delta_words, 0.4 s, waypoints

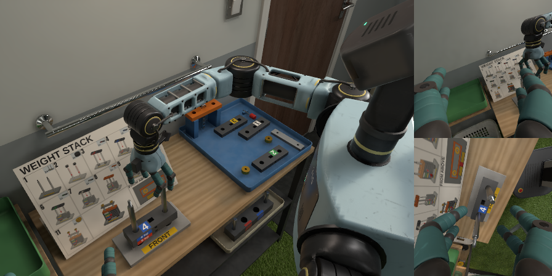R -133 649 548, -2 100 0, 87 2 -49, 66, tips 19 -32 131, 19 50 131, -19 32 131, -19 -50 131. L -195 455 206, -51 7 86, 83 31 47, 112, tips 19 66 131, 19 -66 131, -19 -66 131, -19 66 131. Base. Camera 871, 2 66 75, 100 -3 0

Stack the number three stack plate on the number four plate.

R right 96 down 40 away 125 tipaway 4 cw 13 tipleft 6t500500500i500500500m500501500r500500500 L right 1 up 1 away 2 tipaway 0 B500500500
